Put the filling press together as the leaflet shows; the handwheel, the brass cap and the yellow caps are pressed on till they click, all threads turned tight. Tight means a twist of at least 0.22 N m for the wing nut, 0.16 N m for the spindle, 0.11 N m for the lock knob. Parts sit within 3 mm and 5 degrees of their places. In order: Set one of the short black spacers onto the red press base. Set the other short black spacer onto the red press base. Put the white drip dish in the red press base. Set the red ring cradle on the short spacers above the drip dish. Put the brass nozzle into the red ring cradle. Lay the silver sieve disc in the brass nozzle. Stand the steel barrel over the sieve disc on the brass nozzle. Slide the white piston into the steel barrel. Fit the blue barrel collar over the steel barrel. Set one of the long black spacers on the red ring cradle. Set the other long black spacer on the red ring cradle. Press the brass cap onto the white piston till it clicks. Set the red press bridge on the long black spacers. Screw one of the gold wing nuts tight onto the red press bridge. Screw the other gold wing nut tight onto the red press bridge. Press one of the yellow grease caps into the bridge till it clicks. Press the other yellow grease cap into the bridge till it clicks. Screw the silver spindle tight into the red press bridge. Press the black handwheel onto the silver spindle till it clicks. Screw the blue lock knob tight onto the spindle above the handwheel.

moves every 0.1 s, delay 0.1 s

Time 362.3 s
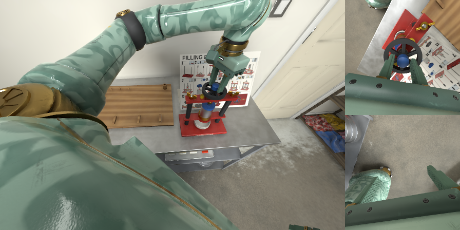C555 R626665215499600499576500435110e602572159 L536576334500600500437500577036e466532349 E540555

L500499500500444500500
L499499499500443500500
L500499499500443500500
L500499500500443500500
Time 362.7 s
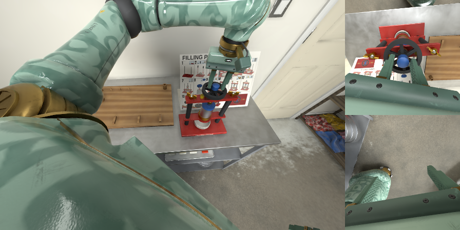C555 R626665215499600499576500435110e602572159 L536576334500600500400500491036e465523348 E540555

L500499500500443500500
L499499500500443500500
L499499499500443500500
L500499499499444500500
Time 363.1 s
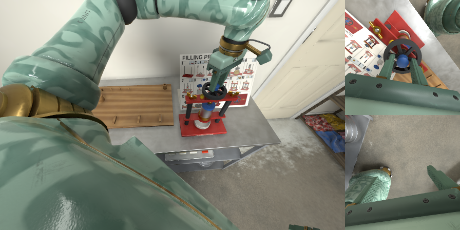C555 R626665215499600499576500435110e602572159 L536576334500600500434500425036e464515345 E540555

L500499500499443500500
L500499500500443500500
L500499499500443500500
L500499499500443500500
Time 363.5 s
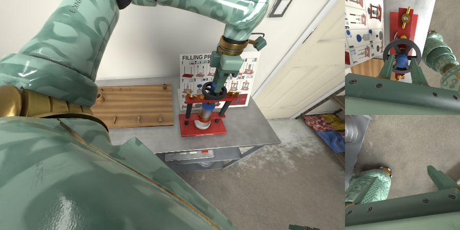C555 R626665215499600499576500435110e602572159 L536576334500600500515500401036e465507342 E540555

L500500500500444500500
L499500500500451500481e501491495
L499499500500491500500
L501499498499534500500
